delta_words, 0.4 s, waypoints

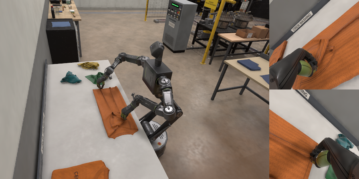R -274 1146 1600, -1 100 0, -94 0 -34, 0, tips 15 35 124, 21 50 126, 4 48 126, -12 47 122, -28 50 109. L 9 1136 1173, 0 100 1, 94 0 33, 0, tips 16 -43 122, 21 -57 125, 4 -56 124, -13 -53 122, -27 -55 109. Base. Camera 2001, 5 58 81, 100 -8 0

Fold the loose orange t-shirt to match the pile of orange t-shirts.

R right 6 away 2 open 19t500493501i500518500m500517499r500518500l500517500 L right 6 away 2 tipaway 0 open 21t499515503i500492501m500491502r500488500l499488500 B500500500
